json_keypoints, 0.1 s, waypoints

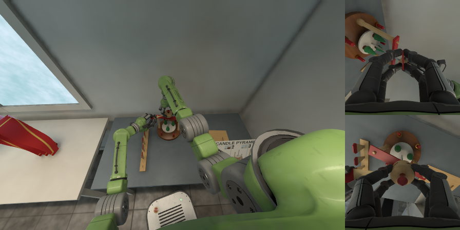R 625 -162 231, -1 -1 -100, 7 -100 1, 34, tips 18 -26 145, 18 25 145, -18 25 145, -18 -24 145. L 615 -49 228, 56 -75 -37, 50 -5 86, 0, tips 18 7 146, 18 -7 146, -18 -5 146, -18 8 146. Base. Camera 107 -24 865, 60 -20 -78, -31 -95 0
{"right": {"points": [626.3, -160.8, 351.2, 622.9, -135.1, 230.9, 626.6, -189.5, 231.5], "thumb": [17.8, -25.9, 145.5], "index": [18.4, 24.6, 145.1], "middle": [-18.4, 25.0, 145.5], "ring": [-18.4, -24.1, 145.4]}, "left": {"points": [547.9, 40.9, 271.9, 619.7, -49.1, 236.7, 609.8, -48.1, 219.4], "thumb": [18.3, 6.7, 145.7], "index": [18.4, -6.7, 145.7], "middle": [-18.4, -5.4, 146.0], "ring": [-18.4, 7.9, 145.8]}, "base": [0.0, 0.0, 0.000]}

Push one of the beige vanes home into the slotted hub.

{"right": {"points": [626.4, -161.4, 351.2, 623.5, -142.7, 231.0, 626.3, -182.2, 231.3], "thumb": [17.3, -1.2, 136.4], "index": [20.4, -11.4, 128.1], "middle": [-15.4, -11.5, 128.9], "ring": [-15.4, 12.5, 126.9]}, "left": {"points": [548.8, 36.7, 272.3, 620.5, -53.4, 236.9, 610.4, -52.2, 219.2], "thumb": [18.2, -6.1, 139.7], "index": [18.4, 12.2, 135.8], "middle": [-18.4, 14.4, 135.1], "ring": [-18.4, -11.8, 135.8]}, "base": [0.0, -0.2, 0.000]}
